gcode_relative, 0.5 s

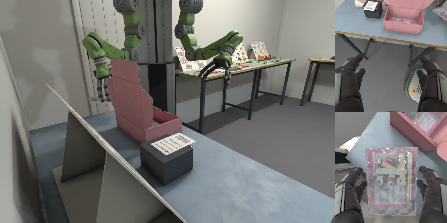R 365 -336 911, 13 22 -97, 88 -48 1, 126, tips 18 -71 147, 18 71 147, -18 70 146, -18 -68 147. L 484 155 975, 35 -62 -71, -87 -49 0, 126, tips 18 71 147, 18 -71 146, -18 -71 147, -18 71 147. Base. Camera 1320 -330 1169, -89 26 -36, 29 96 -2

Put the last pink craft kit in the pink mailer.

T1 G91 G1 X83.2 Y104.5 Z16.2 A0.2 B0.3 C-9.2 S126.1
T2 G91 G1 X0.1 Y0.4 Z-0.1 A0.0 B0.0 C0.0 S125.6
